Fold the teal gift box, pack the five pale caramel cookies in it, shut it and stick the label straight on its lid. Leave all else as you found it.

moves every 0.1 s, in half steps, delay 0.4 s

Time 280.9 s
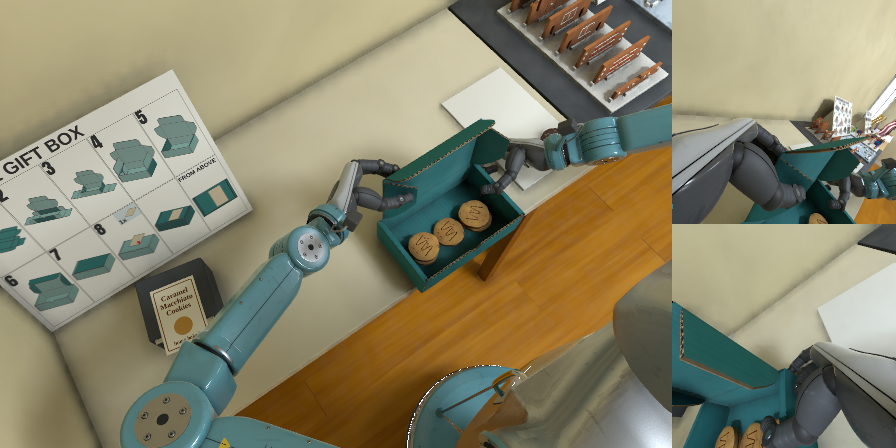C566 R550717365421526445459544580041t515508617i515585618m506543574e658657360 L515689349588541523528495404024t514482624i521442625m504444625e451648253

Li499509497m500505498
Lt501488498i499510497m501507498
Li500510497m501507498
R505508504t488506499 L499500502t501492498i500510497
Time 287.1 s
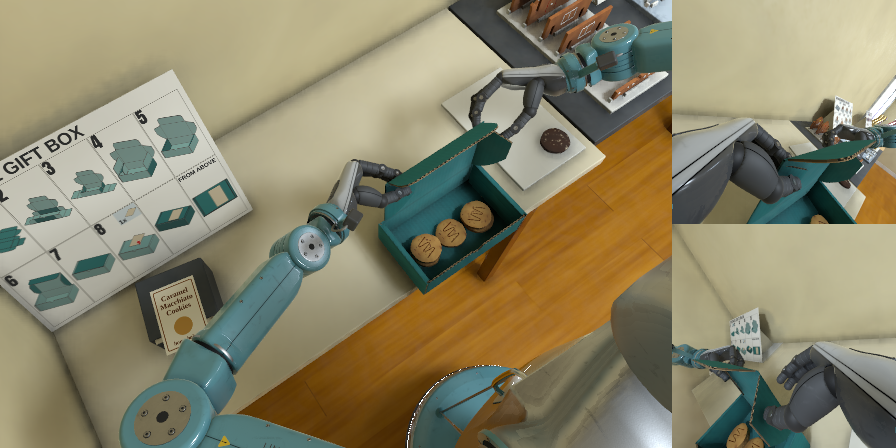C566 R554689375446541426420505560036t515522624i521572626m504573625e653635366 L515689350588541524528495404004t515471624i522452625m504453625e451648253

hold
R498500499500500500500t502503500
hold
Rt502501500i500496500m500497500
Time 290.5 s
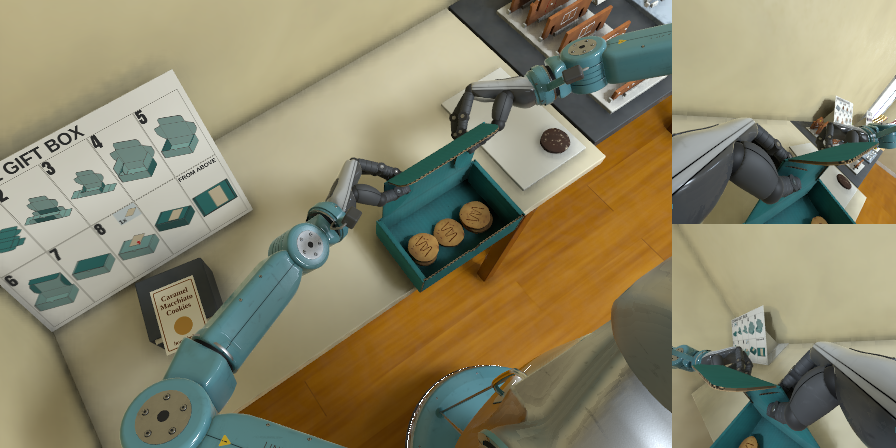C566 R541689369446541426420505560004t514527624i518545624m504546623e645636368 L514689351588541523528495404004t515471624i523452625m505453625e451648253

R480502530 L482500532
R486502520506500502500 L488500521506500502500
R494500508511500506500 L494500508512500507500
R503500497517500511500i501489495m500498499 L504500495517500511500
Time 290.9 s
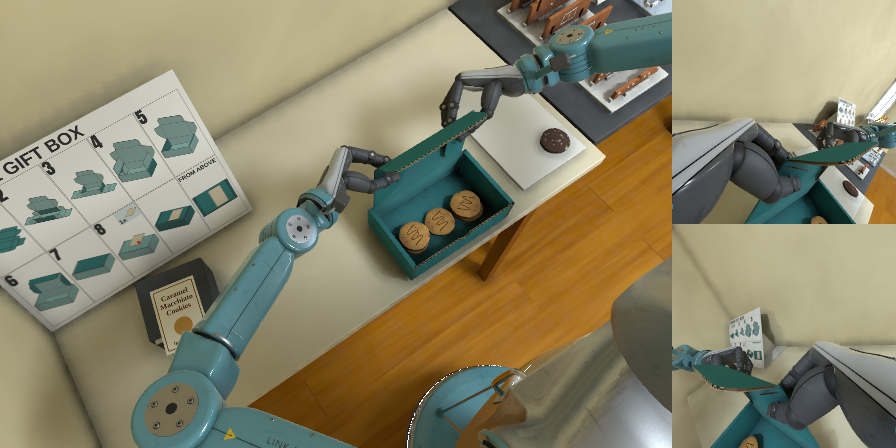C566 R538689374447541426420505560004t513527624i518546624m504546623e639636370 L511689356588541523528495404004t515471624i523452625m505453625e452652256

R507500488521500515500 L510500488523500513500
R511500480526500516500i500490495 L512502482526500516500t501483495i497511495
R513500475527500517500t499514496i496495497m500501500 L515504479527500517500
R514502473528500520500i495496498 L518506476527500517500
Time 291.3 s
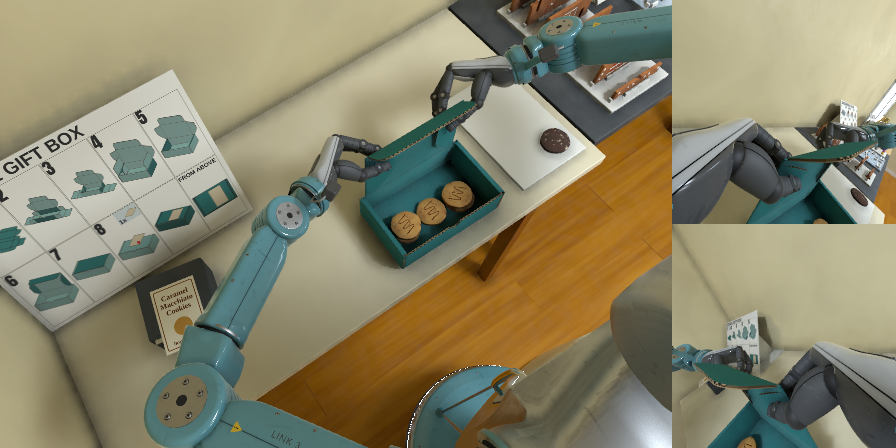C566 R534689380446542427420501560004t513527624i518546624m504546623e635638370 L507689362587542525528499404004t515471624i523452625m505453625e454655258

R514504473528500520500i496494497 L518510476529500519500
R513508475529500519500i498489496m500499500 L518512476529500519500
R513510475529498519500 L519516477527502517500
R515512476527498517500 L519518477527502517500
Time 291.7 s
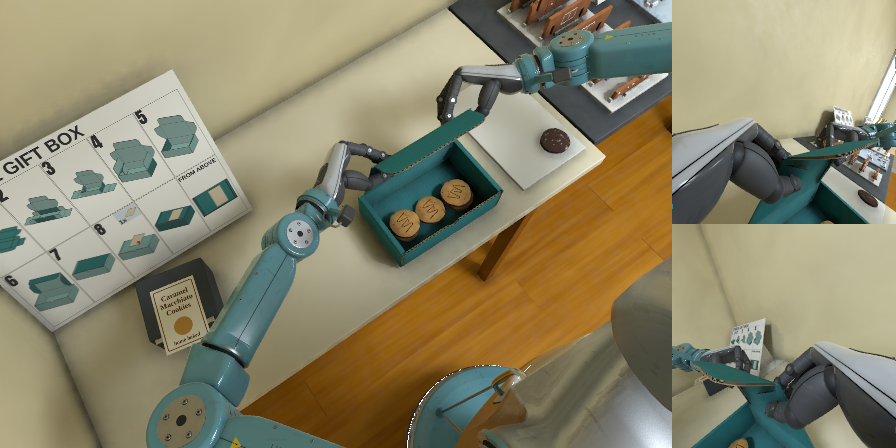C566 R536689377441549436421481559004t516527624i524545624m504545622e643643368 L509690358582547533527520406004t516471624i522452625m505453625e454660253

R513514475526498519500i497492497 L518520478529500519500
R512516476528500520500 L517522480529500519500
R512518479529500519500i498491496 L515524481527500517500e570586462
R511520480529500519500i499490496 L514526483527500517500e578580465
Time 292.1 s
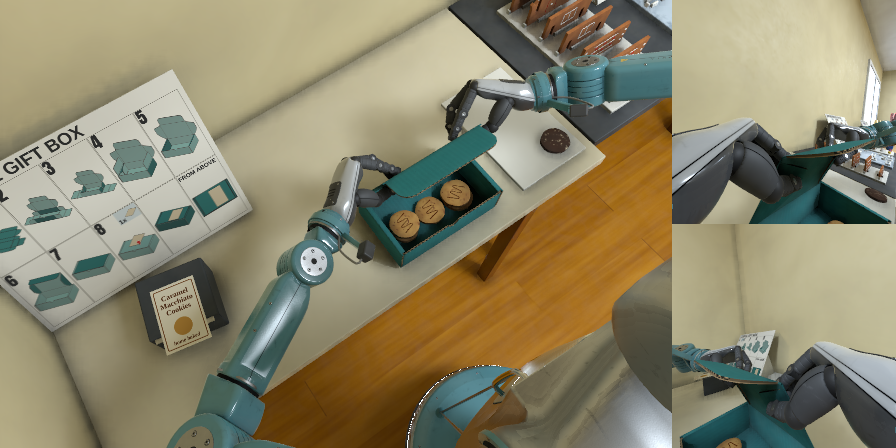C566 R539690372433553447426458552003t515528624i523547624m504545623e652652365 L512691354576549543523542412004t516471624i522452625m505453625e457670245

R510520482527500517500 L511526483527500517500e581572471
R507516485520500514500i498494497 L509524486523500513500t499484495
R503510490514498509500 L506518492514500509500
R501506496509498505500t500515496i497492496 L503512497506500505500
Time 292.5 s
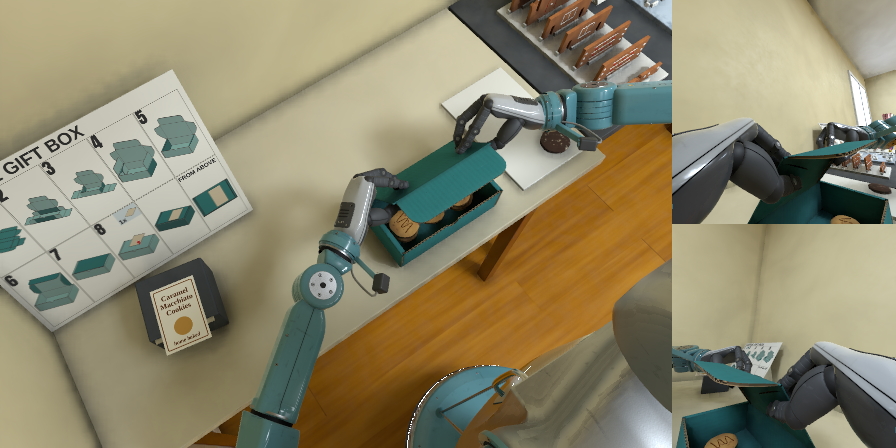C566 R542693367426553458432439541003t514527624i521546624m504545623e658661359 L515694349569549554515563424004t516471624i522452625m505453625e468688236

hold
hold
Ri500490496m501499500
Rt501511498i500492497m500499500
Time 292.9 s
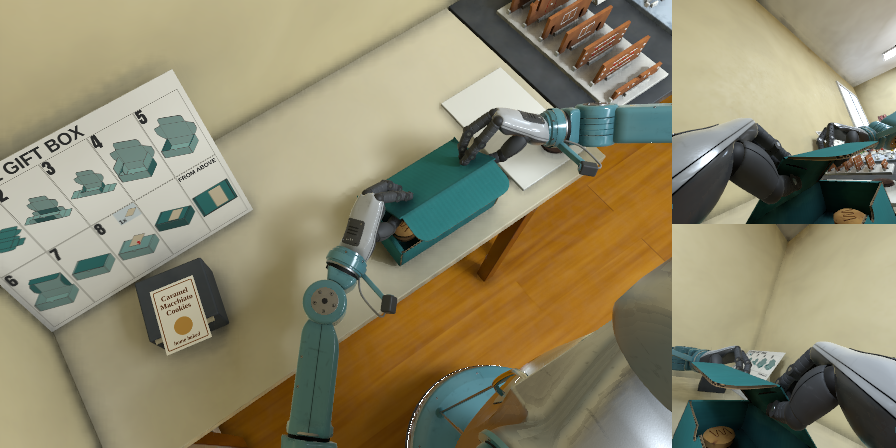C566 R544697365421551466439427531004t514527624i522546624m504545623e660668355 L517697347564546562509575435004t516470624i522452625m505453625e481699231

Rt500504500i499497499
Rt499500500i497501500m500501500
Rt499500499i499502500m500502500
Rt500499499i499505501m500503500
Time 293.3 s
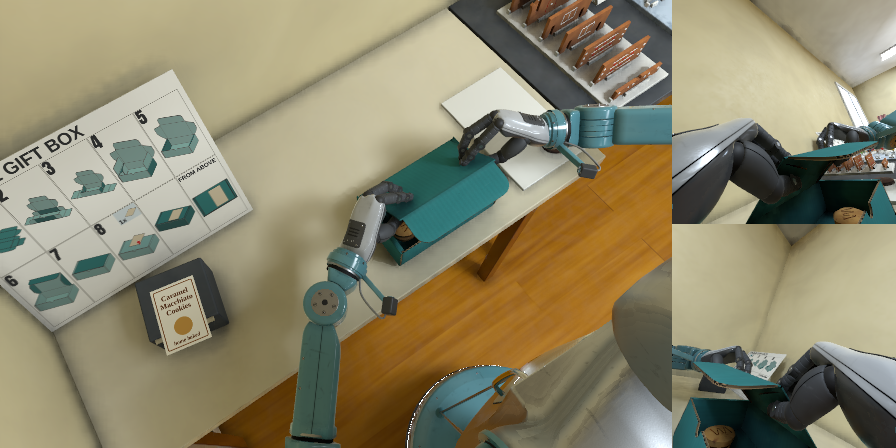C566 R544697364421551467440426529004t514527624i521546624m504545623e660668355 L517698346564546562508576436004t516470624i522452625m505453625e482699231

Rt500499499i499506501m499504500
Rt500497500i499511501m499508501
Rt501493500i500524500m500515501
Rt501487500i501526500m500520502
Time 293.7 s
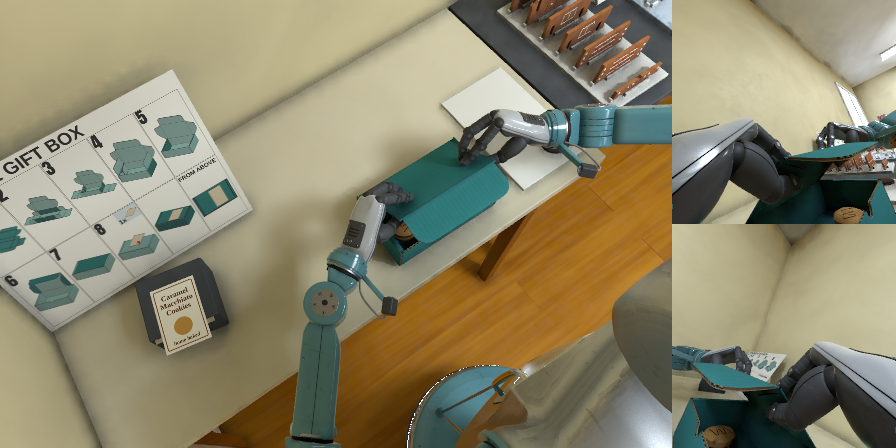C566 R544697364421551467440426529007t514524624i520545624m504546623e660668355 L517698346564546562508576436004t516470624i522452625m505453625e482699231

Rt502482499i501525500m501521502
Rt502479498i501519500m500523501
R500500500t502483498i501511500
Rt503489498
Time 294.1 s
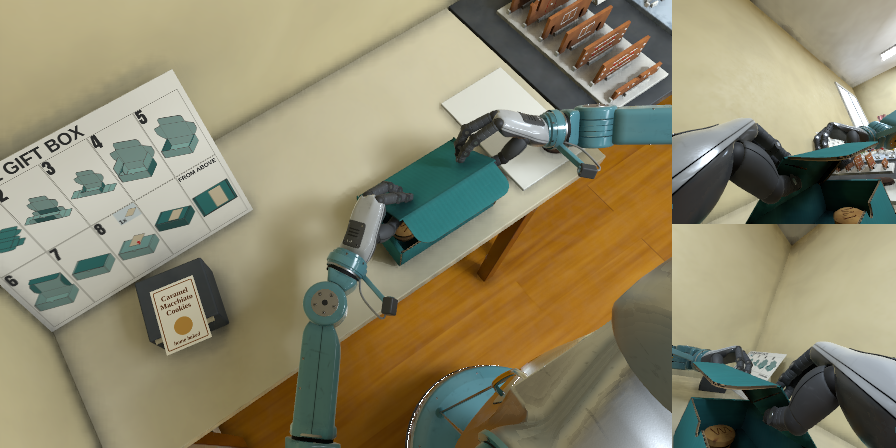C566 R544697364421551467440426529028t514517624i519561625m504558624e659668355 L517698346564546562508576436004t516470624i522452625m505452625e482700231

Rt501498500m500503500
Rt499507502
Rt500509502
Rt498510502 Lt498484496m500504498
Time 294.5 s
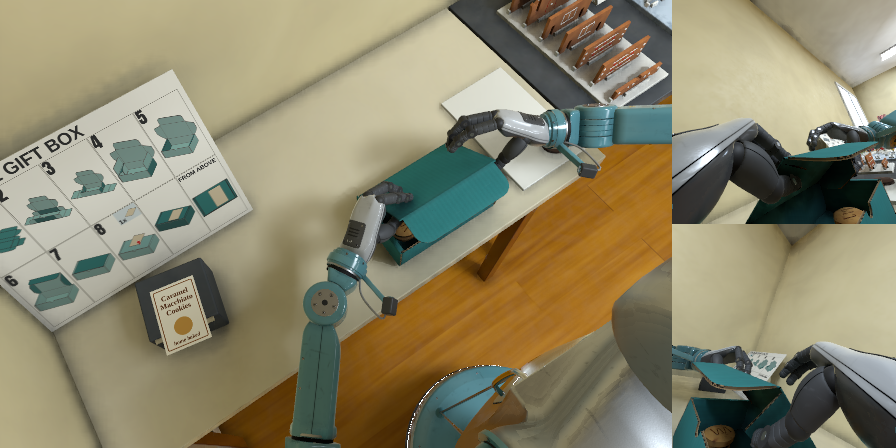C566 R544697364421551467440426529075t516494622i521584625m504583625e660668355 L517698346564546562508576436004t516470624i522452625m505452625e482700231

Rt498508501
Rt498506501
Rt499505500
hold
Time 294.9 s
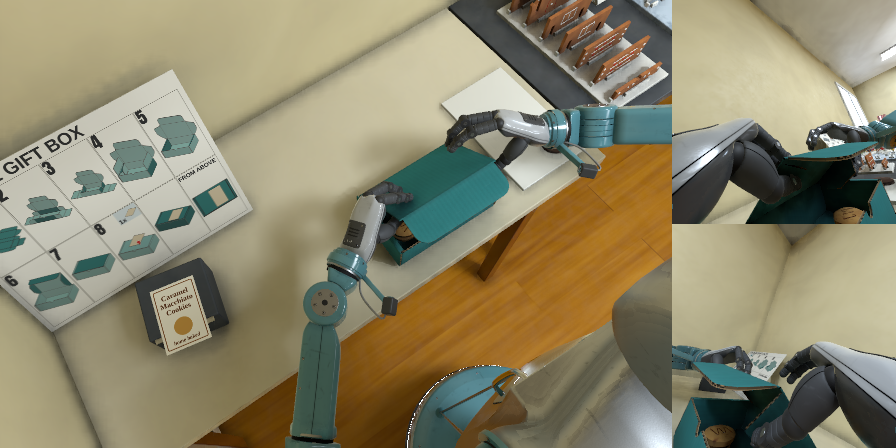C566 R544697364421551467440426529072t516498624i521585625m504585625e660668355 L517698346564546562508576436004t516470624i522452625m505452625e482700231

hold
Rt500501500
hold
hold
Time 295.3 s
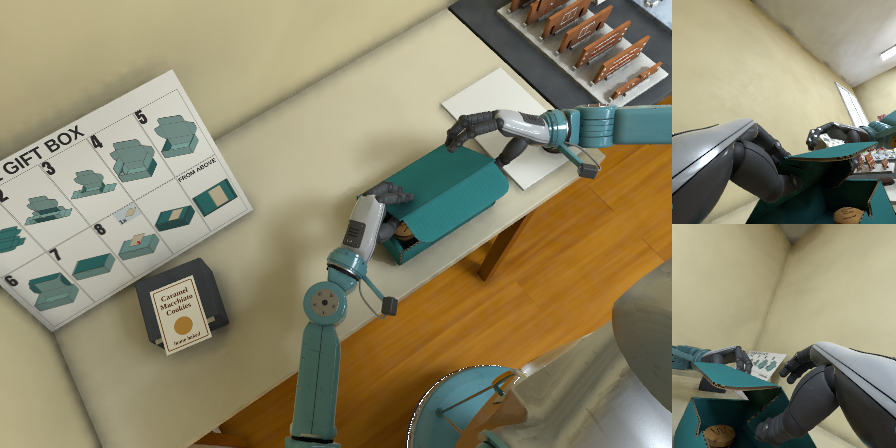C566 R544697364421551467440426529067t515503625i521585625m504585625e660668355 L517698346564546562508576436004t515470625i522452625m505452625e482699231

Rt500500501
R502502501t500499500
R504504501
R507506501
R510506503t501500500
R513506503
R516506506t501499500
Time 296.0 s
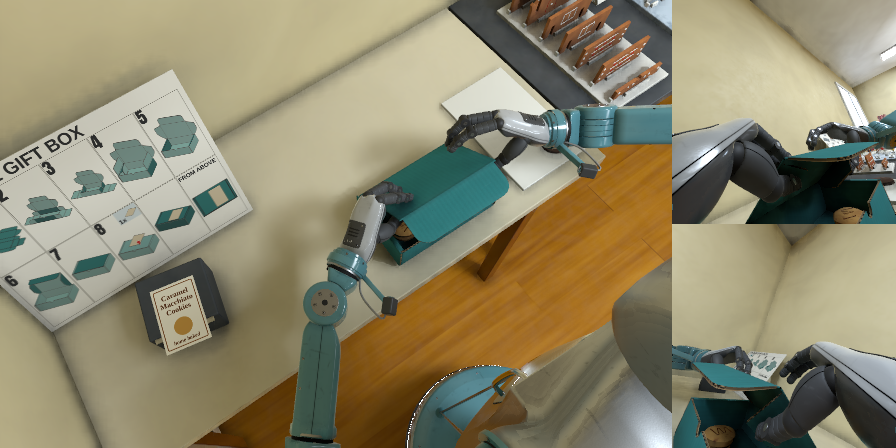C566 R544697364421551467440426529067t515503625i521585625m504585625e660668355 L517698346564546562508576436004t515470625i522452625m505452625e482699231

R518506510t500499500
R521506512
R526502516t500501500
R532500521t500502500
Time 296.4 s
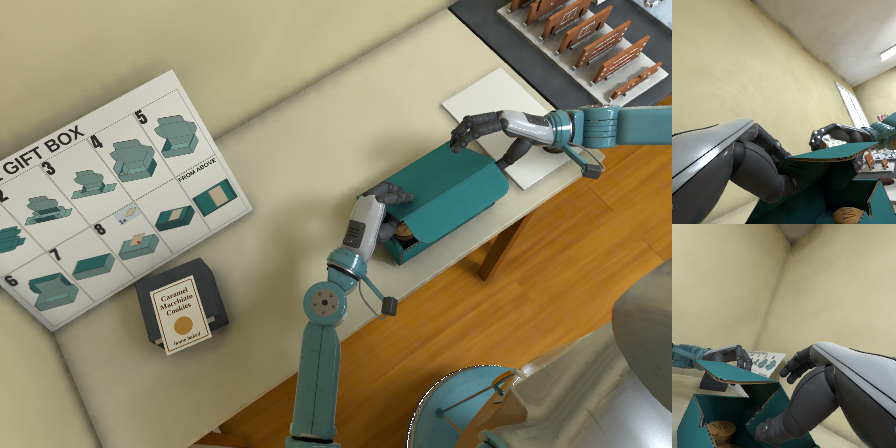C566 R546698365421551467440426529068t515502624i521585625m504585625e661668354 L517698346564546562508576436004t515470625i522452625m505452625e482699231

R535496526498502499500t500504500
R536482532495510493500t500504500
R533468532495520488500t500505500
R517460524494528482500
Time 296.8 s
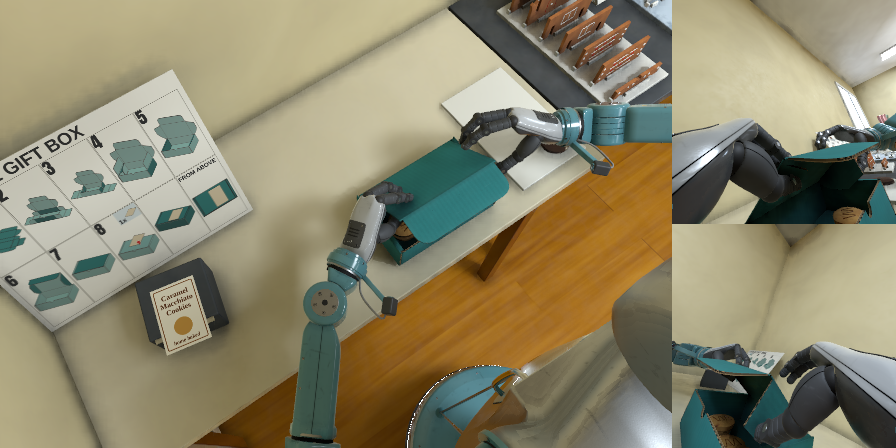C566 R551699367421551467440426529068t515502624i521585625m504585625e663666354 L517698346564546562508576436004t515470625i522452625m505452625e482699231

R501458511494532482500
R492456506494532482500
R489458504494532482500
R487462500495532481500
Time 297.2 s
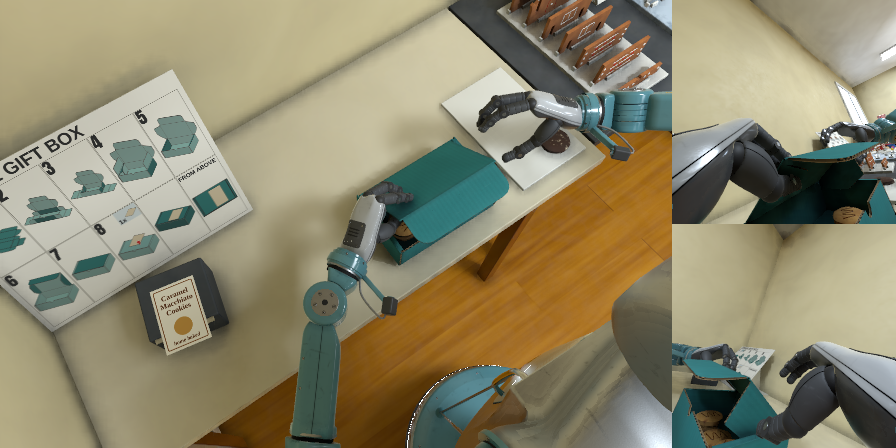C566 R558696373421553470439428534065t515505624i521585625m504585625e670660352 L517698346564546562508576436004t515470625i522452625m505452625e482700231

R485466496495532481500
R480474489494534482500
R474482481494534482500
R468490473495534481500
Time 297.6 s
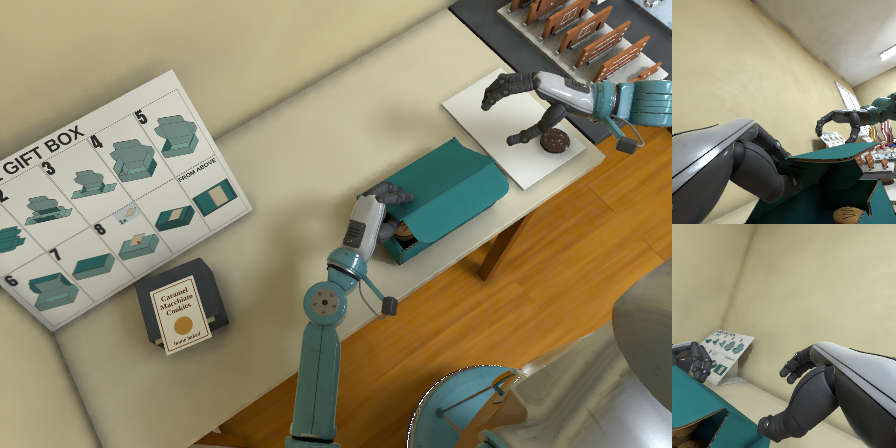C566 R558686376424564488441440553062t515508624i521585625m504585625e676657348 L517698346564546562508576436004t515470625i522452625m505452625e482700231

R463496469495534481500
R461500465495534481500
R462498464495532481500 Lt500484495
R461498463495532481500
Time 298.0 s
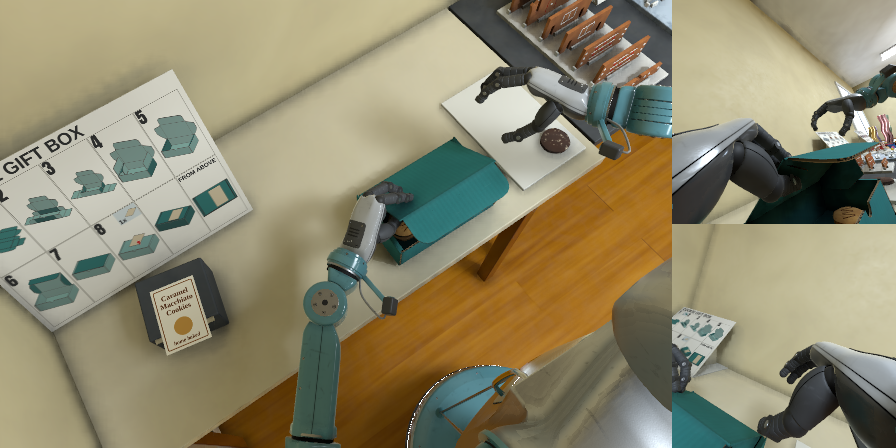C566 R554681374433574502448451570062t515508624i521585625m504585625e671668347 L517698346564546562508576436004t515470625i522452625m505452625e482700231

R459502458494532479500
R454506446492532481500
R451508434496528483500e348522468
R455508435499522486500e362562400
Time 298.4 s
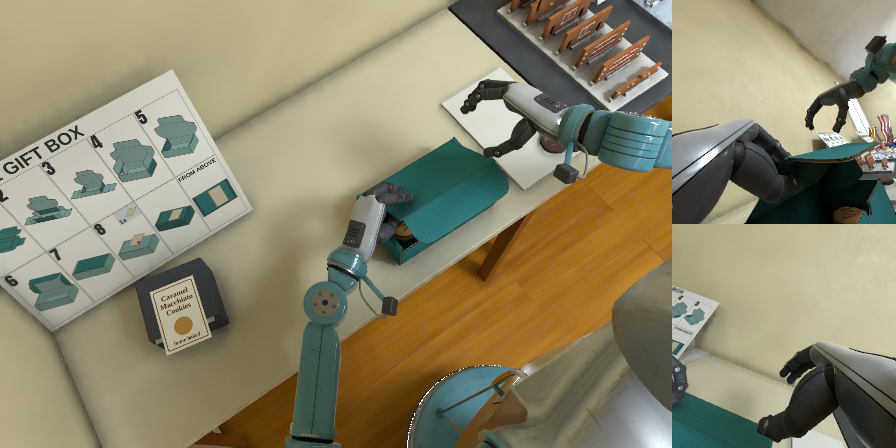C566 R547680367446583514461460583062t515508624i521585625m504585625e648682351 L517698346564546562508576436004t515470625i522452625m505452625e482699231

R465510445497518487500e386580349
R471514453496516489500e415556358
R477522465499512492500e454524418
R482528478499506494500e486508470
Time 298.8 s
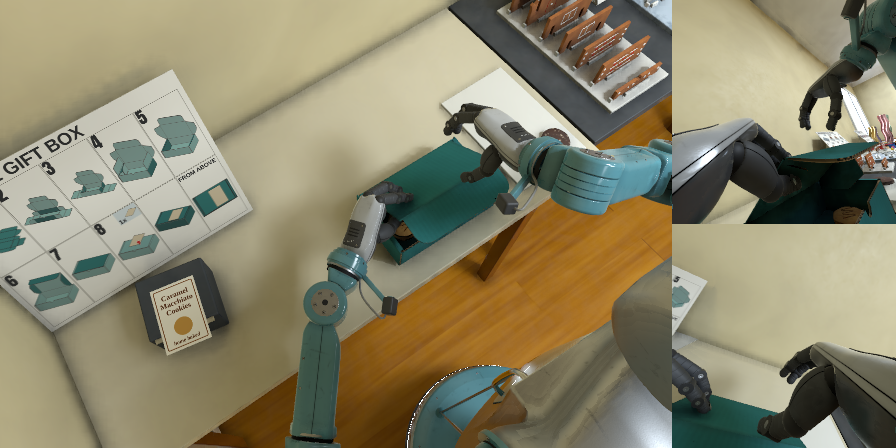C566 R537681356460589521476468592062t515508624i521585625m504585625e616688348 L517698346564546562508576436004t515470624i522452625m505452625e482699231

R489522491500502497500e499502494
hold
R500502500500500500500
hold
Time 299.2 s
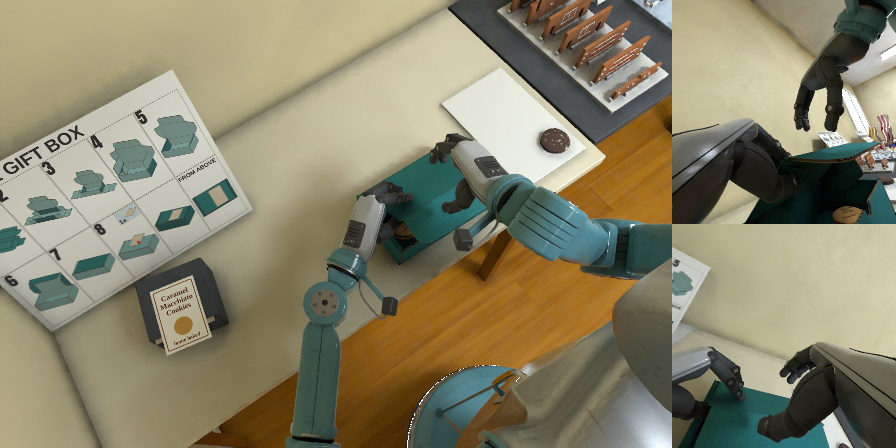C566 R531683346469592523484472595062t515508624i521585625m504585625e598700322 L517698346564546562508576436004t515470624i522452625m505452625e482700231

R500502500
R499516502e509500508
R496530502500502500500e519502515
R496530505e518504507
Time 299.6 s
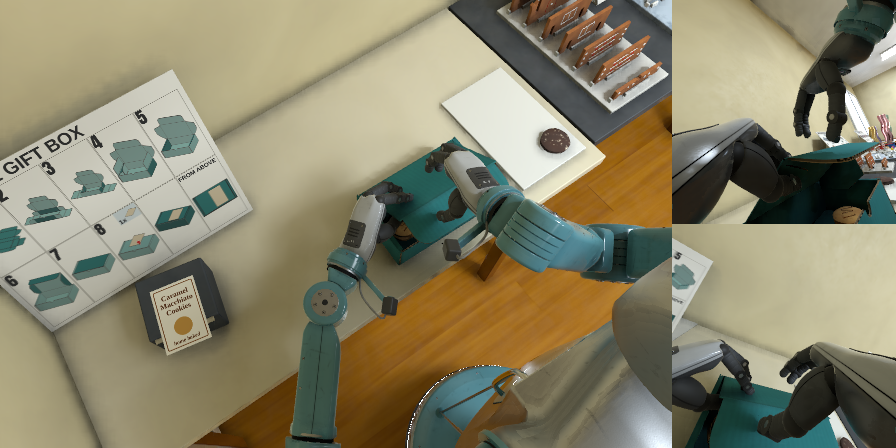C566 R530686344471593523486472595062t515508624i521585625m504585625e597700322 L517698346564546562508576436004t515470624i522452625m505452625e482700231

R497524503e514508493
R498520506e512508489
R496520507
R495520509 L500500500502500501500
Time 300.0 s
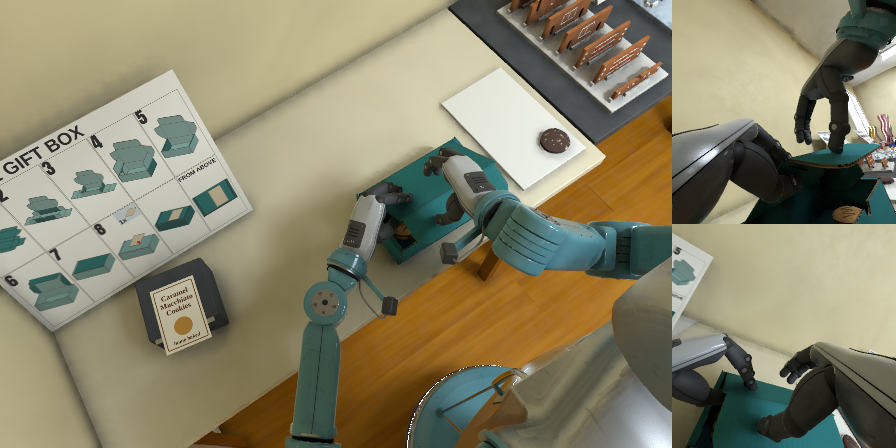C566 R529690344471593524487472595062t515508624i521585625m504585625e599701323 L517698346564546562508576436004t515470624i522452625m505452625e482700231

R495520509 L501500498503500503500
R495520509t499501500 L503502497506500502500
R495520509t499502500 L502504494507502504500t502483494i498509496m500505497
R496520507t499504500 L504504493508502506500
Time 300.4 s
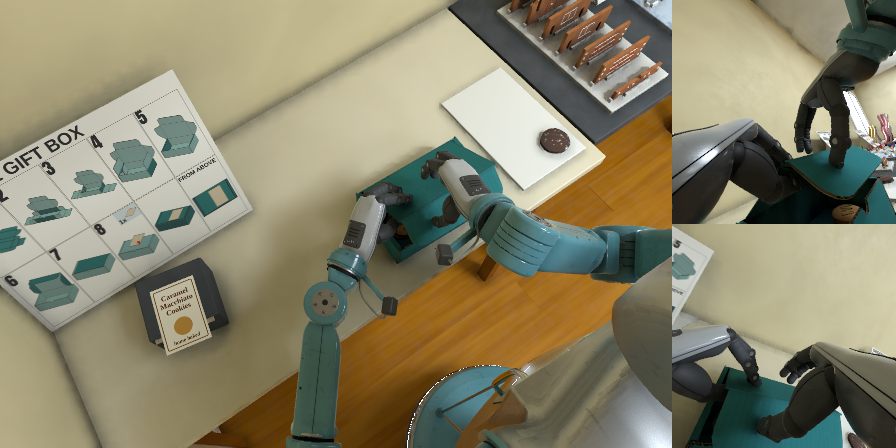C566 R529694345471593523487472595062t516508624i521585625m504585625e602702322 L517699347563546562508576436004t514471625i522453625m505452625e482700231

R498518506 L505506494508500506500
R499514504t500506500 L505504494507500504500
R499510504t500507500 L504502495504502501500
Rt501508500 L503500497502502501500
